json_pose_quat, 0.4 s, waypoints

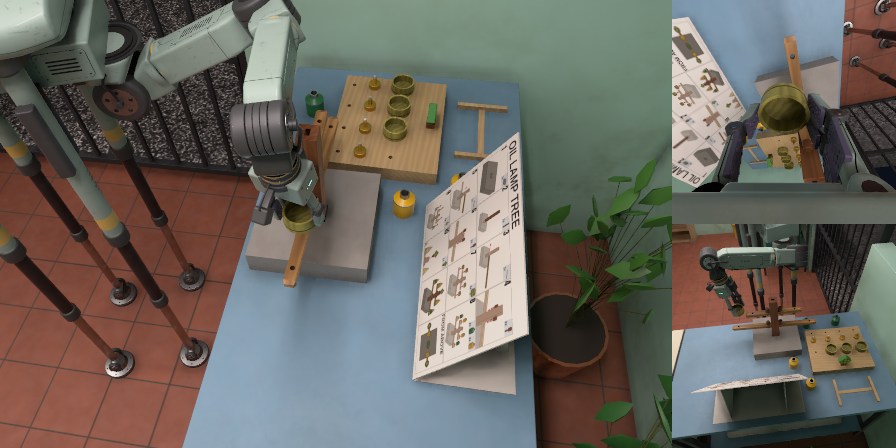R 531 -395 295, 13 17 -98, -82 57 -1, 58. Base. Camera 518 -952 1033, 8 57 -82, 98 -18 -4
{"arm": {"position": [0.531, -0.395, 0.295], "rotation": [0.097, -0.462, 0.880, 0.045], "gripper": 0.058}, "base": [0.000, 0.000, 0.000]}

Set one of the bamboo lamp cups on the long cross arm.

{"arm": {"position": [0.500, -0.408, 0.221], "rotation": [0.095, -0.462, 0.881, 0.045], "gripper": 0.056}}
